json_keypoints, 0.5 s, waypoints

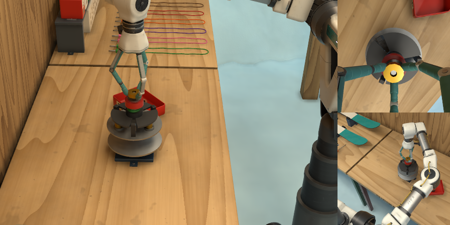R 644 -15 217, 0 1 -100, -99 11 0, 29, tips 0 -21 199, 18 11 199, -18 11 199. Camera 689 1416 1082, -9 -83 -55, -100 9 2
{"arm": {"points": [644.0, -15.8, 336.7, 668.5, -17.9, 216.6, 619.5, -12.5, 216.7], "thumb": [0.0, -21.0, 198.8], "index": [17.9, 11.1, 198.8], "middle": [-17.8, 11.2, 199.1]}}

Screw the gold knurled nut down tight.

{"arm": {"points": [644.1, -15.6, 337.3, 648.4, -31.8, 217.2, 640.3, 1.5, 217.3], "thumb": [0.0, 7.1, 187.7], "index": [-13.9, -9.8, 182.9], "middle": [13.3, -14.7, 182.1]}}
